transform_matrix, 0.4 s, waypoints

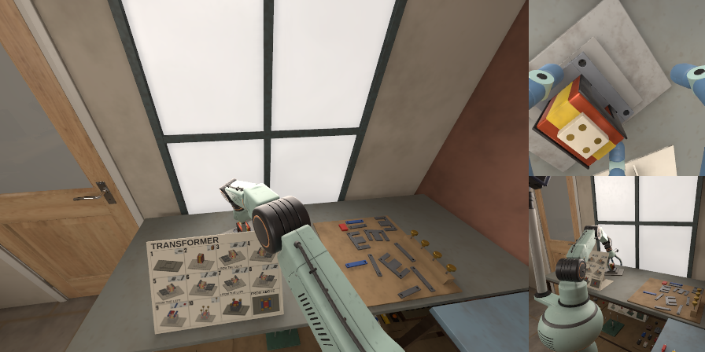R 653 190 75, 12 -25 -96, -69 -72 10, 109, tips 0 -62 147, 54 31 147, -54 32 147. Base. Camera 57 198 734, 84 -11 -53, -13 -99 0
matrix: 0.717 -0.687 0.118 0.653 -0.648 -0.719 -0.252 0.190 0.258 0.104 -0.960 0.075; gripper: 0.109; thumb: 0.000 -0.062 0.147; index: 0.054 0.031 0.147; middle: -0.054 0.032 0.147
base: 0.000 0.000 0.000

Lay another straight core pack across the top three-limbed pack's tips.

matrix: 0.716 -0.688 0.118 0.652 -0.648 -0.719 -0.252 0.188 0.258 0.104 -0.960 0.105; index: 0.053 0.031 0.146; middle: -0.055 0.031 0.147
